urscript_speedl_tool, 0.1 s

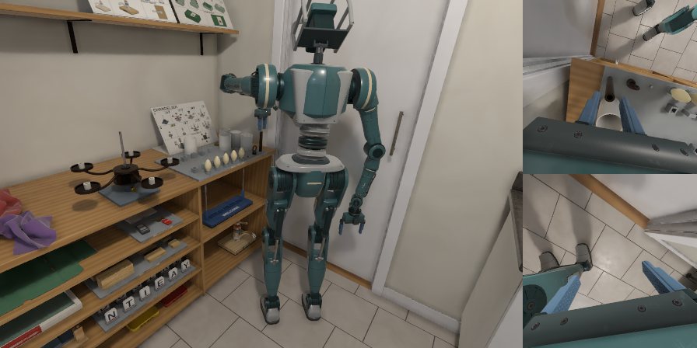R 554 939 1350, 0 100 0, 99 0 14, 110. L 25 453 1735, 1 100 0, -59 0 -81, 36. Base. Camera 1421, 2 41 91, 100 -5 0

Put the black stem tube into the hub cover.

speedl(in_tool([0.000, 0.000, 0.000, 0.00, 0.00, 0.00]), a=5) # right
rq_move(0) # right
speedl(in_tool([-0.007, -0.001, 0.112, 0.00, 0.00, 0.00]), a=5) # left
rq_move(172) # left
set_base([0.000, 0.000, 0.00])
